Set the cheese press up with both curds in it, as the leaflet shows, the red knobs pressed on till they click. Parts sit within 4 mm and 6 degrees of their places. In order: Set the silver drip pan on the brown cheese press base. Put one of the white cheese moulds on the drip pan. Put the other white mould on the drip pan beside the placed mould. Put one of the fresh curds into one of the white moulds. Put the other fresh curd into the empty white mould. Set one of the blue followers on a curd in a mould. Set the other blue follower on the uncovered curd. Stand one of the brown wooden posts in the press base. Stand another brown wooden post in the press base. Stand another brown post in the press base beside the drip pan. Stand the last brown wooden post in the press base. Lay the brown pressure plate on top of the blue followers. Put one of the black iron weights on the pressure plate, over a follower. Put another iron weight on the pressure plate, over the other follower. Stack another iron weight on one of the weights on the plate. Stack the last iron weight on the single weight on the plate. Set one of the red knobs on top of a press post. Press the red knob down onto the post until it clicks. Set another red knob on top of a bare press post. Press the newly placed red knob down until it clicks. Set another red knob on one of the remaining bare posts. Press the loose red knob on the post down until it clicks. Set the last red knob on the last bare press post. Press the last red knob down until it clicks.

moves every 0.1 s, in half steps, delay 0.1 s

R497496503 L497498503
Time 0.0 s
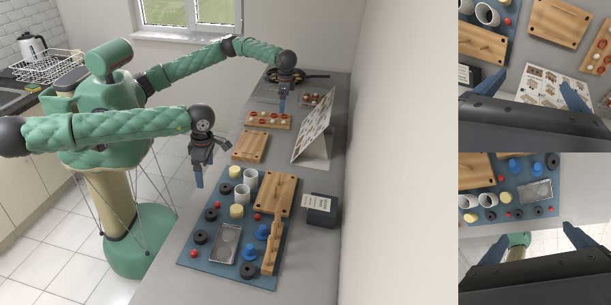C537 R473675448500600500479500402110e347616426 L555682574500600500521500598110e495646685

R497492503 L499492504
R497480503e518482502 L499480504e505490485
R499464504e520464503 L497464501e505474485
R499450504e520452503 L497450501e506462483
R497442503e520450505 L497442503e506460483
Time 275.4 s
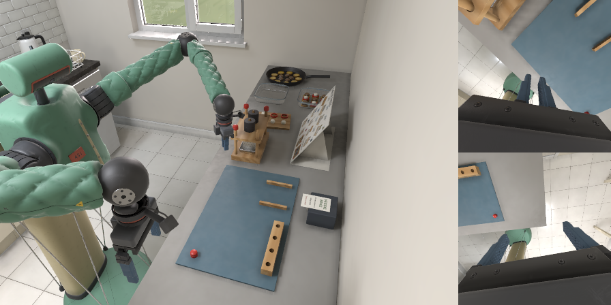C537 R447650352500600500479500402110e322591330 L488713534500600501531501405016e442631649

L466528394498500499504
L468528394
L468526396500500500503e564496393
L469526399e559500393
L468526396498500499503e555502388
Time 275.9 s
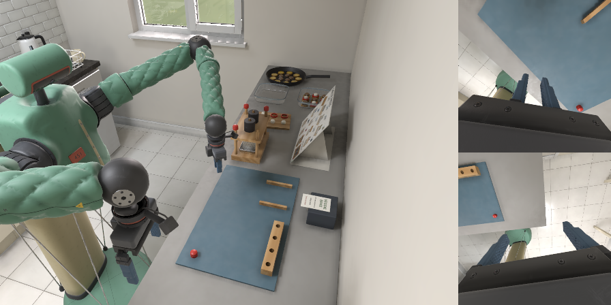C537 R448650352500600500479500402110e322591330 L480721506500600501531501405026e458629625

L467528398
L469526399498500499504
L468526396
L468526396500500500503e538518382
L469526397e531516382
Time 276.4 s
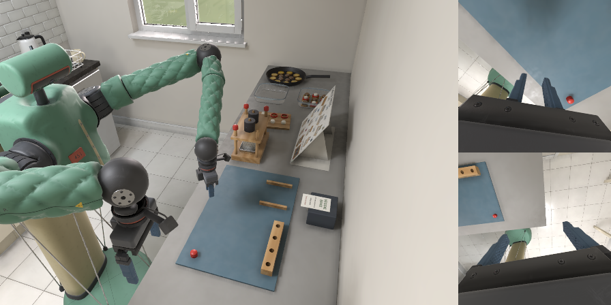C537 R447650352500600500479500402110e322591330 L472728479500600500531500405033e470630597

L468526396498500499503e526520380
L468526396e521526381
L469524399498500499503e517530387
L467528398e513534382
L471528404500500500503e507534386
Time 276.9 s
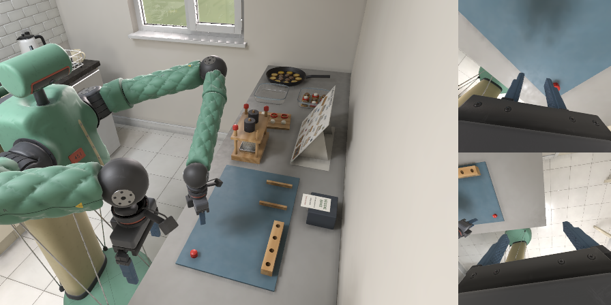C537 R447650352500600500479500402110e322590330 L464736451500600500531500405042e476633568

L472534408e504540389
L477536425e501540410
L484536452e500538437
L491534478
L497524495
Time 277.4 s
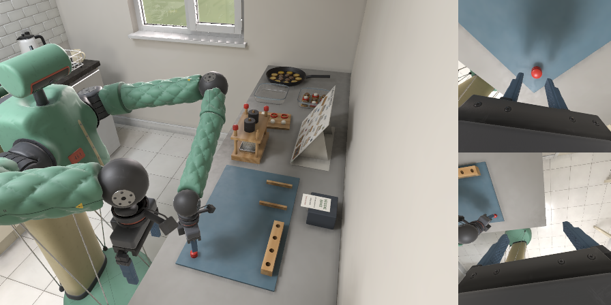C537 R447650352500600500479500402110e322590330 L458745430500600501531501405045e476640545

L499512502
hold
hold
hold
hold
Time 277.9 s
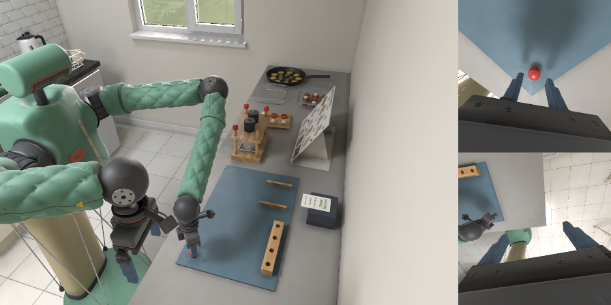C537 R447650352500600500479500402110e322590330 L458749429500600500531500405045e476642543

hold
L500496506
hold
hold
L497498503
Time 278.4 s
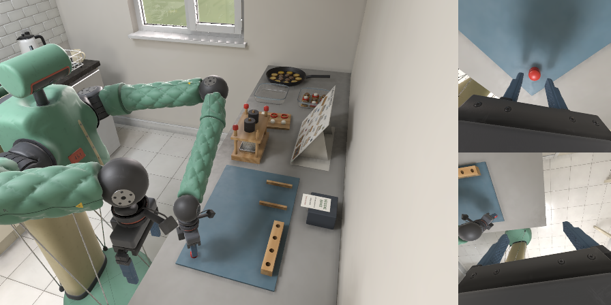C537 R447650352500600500479500402110e322590330 L458749429500600500531500405045e476642543

hold
hold
L499502502
L499510502
L499528502
L499538502
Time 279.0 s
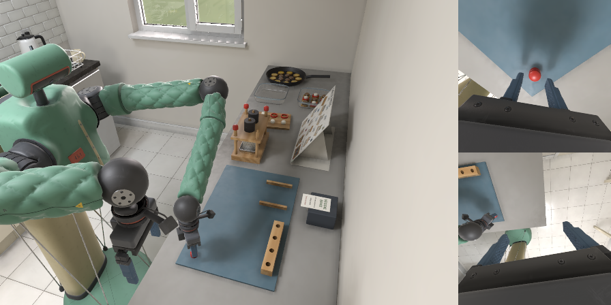C537 R447650352500600500479500402110e322590330 L458750429500600501531501405045e477643543

L499534502
L497518501
hold
hold
hold
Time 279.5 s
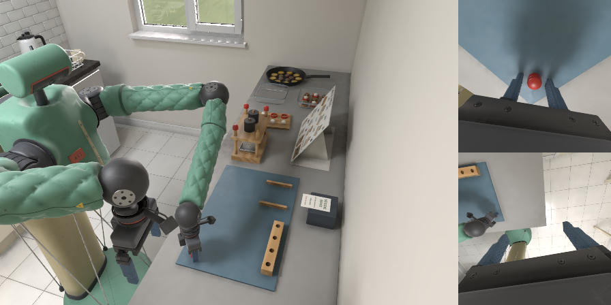C537 R448650352500600500479500402110e322590330 L458757429500600501531501405045e477648542

L499498502498500499475
hold
hold
hold
hold
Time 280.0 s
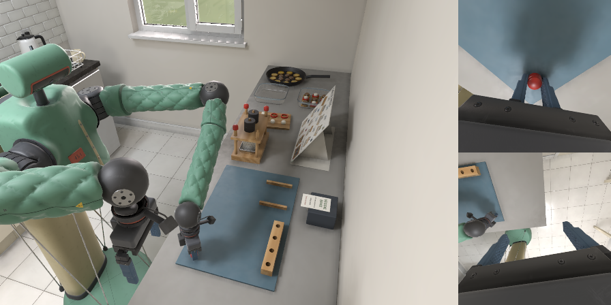C537 R447650352500600500479500402110e322590330 L458757429500600500531500405027e477648542

hold
L497496503500502500490
hold
L499496502500500500500
L499498502
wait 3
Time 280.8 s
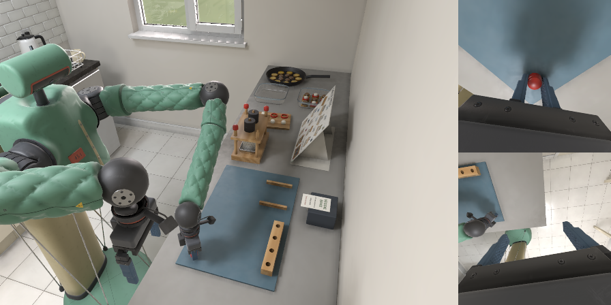C537 R447650352500600500479500402110e322590330 L458757429500600500530500405027e477648542

L499494502
L499488504
L500474506
L504462514
L515452537
L528448562e502474558
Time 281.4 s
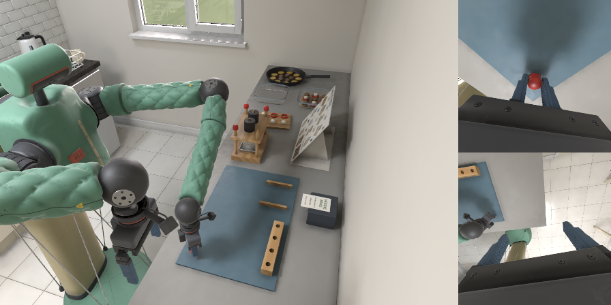C537 R447650352500600500479500402110e322590330 L459752431500600500530500405027e477645544

L537452584e501474578
L544458595e499478590
L546460602e496484598
L546460602e493486597
L549460605e488486599
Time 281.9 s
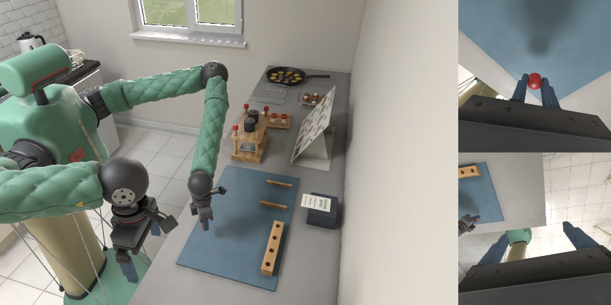C537 R447650352500600500479500402110e322590330 L469741453500600500530499405027e477637567

L548462603e484490596
L546462600e481492595
L546460602e477492592
L547462605e474494590
L548460603e471494585
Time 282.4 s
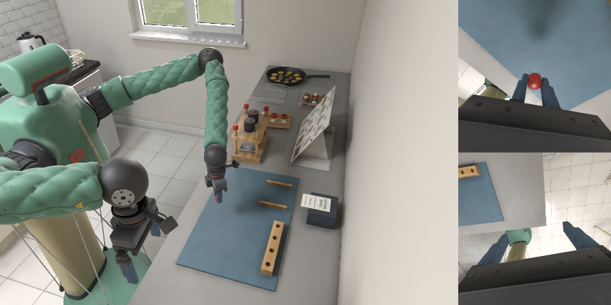C537 R447650352500600500479500402110e322591330 L482731479500600500530500405027e471632595

L546462602e469502585
L546460600e467498578
L548460603
L548462603
L547462605
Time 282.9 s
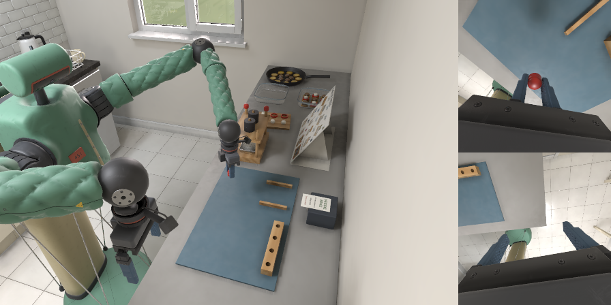C537 R447650352500600500479500402110e322591330 L495722505500600500530500405027e461630620

L549460605e461502567
L548462603e464502557
L548462603e466506552
L546462602e466510550
L547460605e465508547
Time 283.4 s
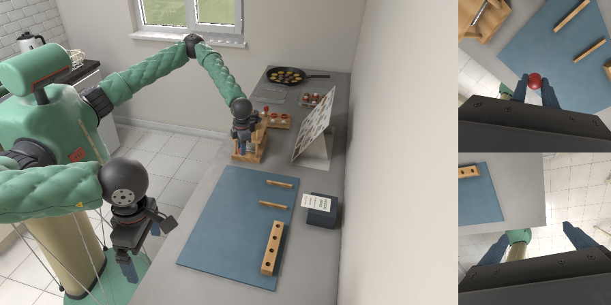C537 R447650352500600500479500402110e322591330 L508712532500600500530500405027e449631640

L548460603e467506542
L548462603e471508537
L546464602e475510532
L544464599e478510526
L539476589e486508516
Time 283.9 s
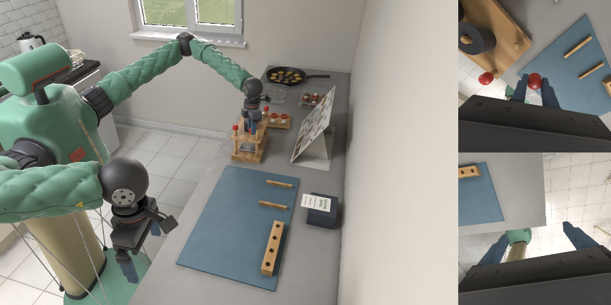C537 R447650352500600500479500402110e322591330 L520703558500600500530500405027e439632653

L534490575
L520508547
L509520522
L502518507
L499510502
